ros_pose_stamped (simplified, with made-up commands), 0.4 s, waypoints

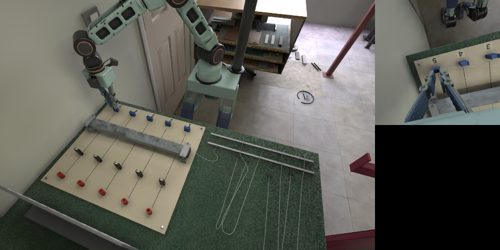R 437 -337 61, 0 0 -100, -1 100 0, 15. Base. Camera 873 201 644, -58 -23 -78, -35 94 -2
pose: {position: {x: 0.4374, y: -0.3373, z: 0.0611}, orientation: {x: 0.007, y: -1.000, z: 0.001, w: 0.001}}
gripper: {position: 0.0150}
base: {forward: 0.0000, left: 0.0000, turn_left: 0.000}

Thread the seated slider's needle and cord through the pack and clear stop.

pose: {position: {x: 0.4528, y: -0.1989, z: 0.0677}, orientation: {x: -0.018, y: -1.000, z: -0.002, w: 0.000}}
base: {forward: -0.0001, left: 0.0001, turn_left: 0.000}
